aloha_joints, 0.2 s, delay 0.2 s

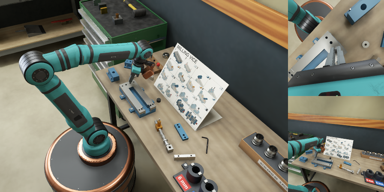R joints -3 -22 127 11 92 32, 353 56 899, -29 17 -94, 51 86 0, 9. Camera -142 -941 1842, 36 62 -70, 87 -50 1
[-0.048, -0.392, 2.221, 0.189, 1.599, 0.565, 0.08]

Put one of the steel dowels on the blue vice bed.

[-0.051, -0.394, 2.222, 0.190, 1.601, 0.568, 0.21]
